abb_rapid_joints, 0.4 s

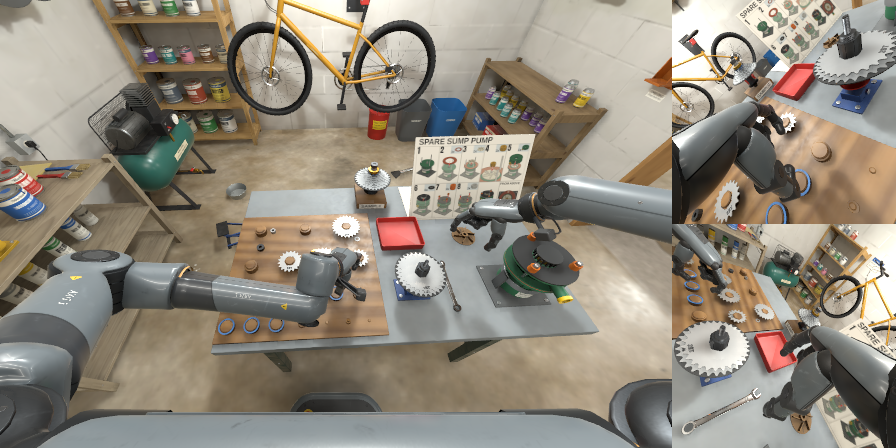R joints 56 102 -76 115 118 -31 -32, 502 -356 207, -4 5 -100, 75 67 1, 50, tips 16 1 124, 28 91 125, 6 44 75, -13 40 66. L joints 49 44 -90 119 10 -63 85, 435 -31 102, -2 -6 -100, -93 38 0, 30, tips 17 -15 109, 27 -78 110, 6 -44 75, -13 -40 67. Torso joints 798. Base. Head 0 50. Camera 127 0 708, 64 0 -77, 0 -100 0
T_ROB_R: MoveAbsJ [55.6,101.6,-76.5,115.0,118.4,-30.8,-31.7], vmax, fine, tool0;
T_ROB_R: g_MoveTo 49.9;
T_ROB_R: Set_thumb [16.4,1.2,123.9];
T_ROB_R: Set_index [27.6,91.2,125.1];
T_ROB_R: Set_middle [5.6,44.0,74.7];
T_ROB_R: Set_ring [-13.1,40.3,66.4];
T_ROB_L: MoveAbsJ [48.8,43.6,-89.8,119.3,10.3,-63.2,85.2], vmax, fine, tool0;
T_ROB_L: g_MoveTo 30.0;
T_ROB_L: Set_thumb [17.3,-14.7,108.7];
T_ROB_L: Set_index [26.8,-78.5,110.2];
T_ROB_L: Set_middle [5.6,-43.9,74.7];
T_ROB_L: Set_ring [-13.1,-40.4,66.9];
Set_torso [797.7];
Set_base [0.0,0.0,0.0];
Set_head [-0.1,50.4];

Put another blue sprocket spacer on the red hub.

T_ROB_R: MoveAbsJ [56.6,99.8,-75.8,112.0,123.1,-36.0,-46.2], vmax, fine, tool0;
T_ROB_R: g_MoveTo 49.7;
T_ROB_R: Set_thumb [16.6,1.9,123.9];
T_ROB_R: Set_index [27.5,91.4,125.1];
T_ROB_R: Set_middle [5.6,44.0,74.8];
T_ROB_R: Set_ring [-13.2,40.3,66.5];
T_ROB_L: MoveAbsJ [46.7,46.3,-94.3,116.5,4.1,-57.7,83.3], vmax, fine, tool0;
T_ROB_L: g_MoveTo 30.5;
T_ROB_L: Set_thumb [17.3,-14.4,109.1];
T_ROB_L: Set_index [27.0,-78.6,109.5];
T_ROB_L: Set_middle [5.6,-44.0,74.2];
T_ROB_L: Set_ring [-13.1,-40.4,67.1];
Set_head [-0.2,50.4];
